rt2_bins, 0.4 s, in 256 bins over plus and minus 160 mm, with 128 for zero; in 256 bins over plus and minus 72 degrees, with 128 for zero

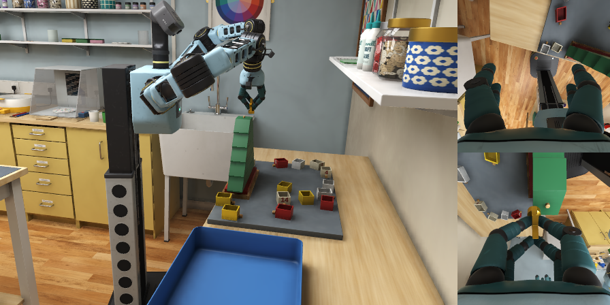R 393 -152 1201, 8 36 -93, -97 24 1, 2, tips 19 -8 131, 19 10 131, -19 6 130, -19 -5 130. L 424 163 1246, 0 0 -100, 0 -100 0, 112, tips 19 66 131, 19 -66 131, -19 -66 131, -19 66 131. Base. Camera 242 -1441 1417, 5 95 -30, 100 -5 2

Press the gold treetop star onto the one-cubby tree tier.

0 118 130 120 128 130 129 255 128 128 128 128 128 128 128 128 128 128 128 128 128 128 128 128 128 128 0 128 128 128 128 128 128 128 128 128 128 128 128 128 128 128
